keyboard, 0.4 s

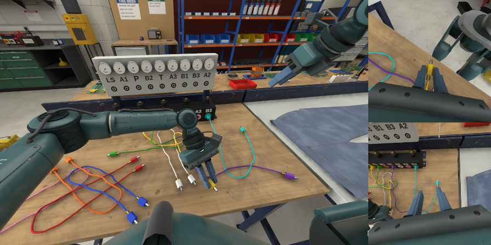R 305 149 394, -20 85 49, 92 -1 39, 32. L 82 386 182, 37 75 -56, -84 0 -55, 18. Base. Camera 450, 0 63 77, 100 0 0

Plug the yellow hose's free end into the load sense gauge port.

L> a44 r46 w46 q22 x18
